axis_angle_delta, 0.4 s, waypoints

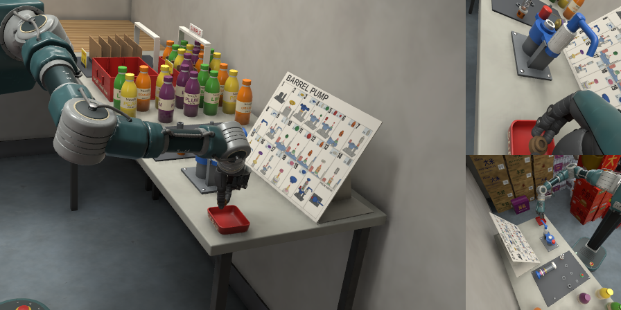R 343 -488 70, -1 1 -100, 81 58 0, 16, tips 14 30 124, 24 61 126, 6 62 125, -10 43 56, -22 42 51. Base. Camera -604 -1378 763, 67 62 -40, 71 -70 11

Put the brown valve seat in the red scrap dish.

position: 0.6 -1.1 -1.8; rotation: -0.81 -0.40 0.43 0.5; gripper: 0.2; thumb: 0.3 0.9 -0.2; index: -0.1 -0.8 -0.3; middle: 0.0 -0.4 -0.2; ring: 0.0 0.0 0.0; little: 0.0 0.0 0.0
base: 0.0 0.0 0.0
